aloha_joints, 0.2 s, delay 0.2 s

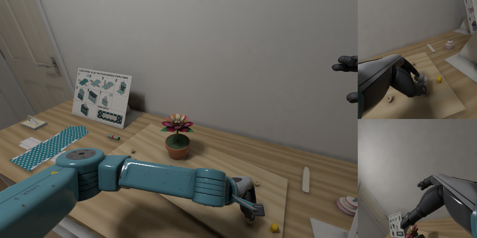R joints 39 43 7 126 75 -49 76, 502 -211 457, 26 97 -3, 94 -24 23, 96, tips 15 -12 123, 21 106 124, 4 106 125. L joints 75 13 -89 103 33 -57 94, 454 -130 86, -13 -48 -87, -97 26 0, 18, tips 15 -24 124, 15 -70 125, 6 -44 69. Torso joints 275. Base. Camera 168 20 550, 82 19 -54, 22 -97 0
[1.315, 0.234, -1.548, 1.795, 0.575, -1.002, 1.643, 0.19, 0.015, -0.024, 0.124, 0.015, -0.070, 0.125, 0.006, -0.044, 0.069, 0.678, 0.746, 0.118, 2.194, 1.301, -0.863, 1.327, 1.00, 0.015, -0.012, 0.123, 0.021, 0.106, 0.124, 0.004, 0.106, 0.125, 0.275, 0.000, 0.000, 0.000]

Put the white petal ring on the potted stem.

[1.425, 0.338, -1.497, 1.834, 0.729, -1.030, 1.599, 0.03, 0.015, -0.027, 0.123, 0.015, -0.067, 0.124, 0.006, -0.043, 0.070, 0.676, 0.746, 0.118, 2.194, 1.301, -0.863, 1.325, 1.00, 0.015, -0.012, 0.123, 0.021, 0.106, 0.124, 0.004, 0.106, 0.125, 0.275, 0.000, 0.000, 0.000]
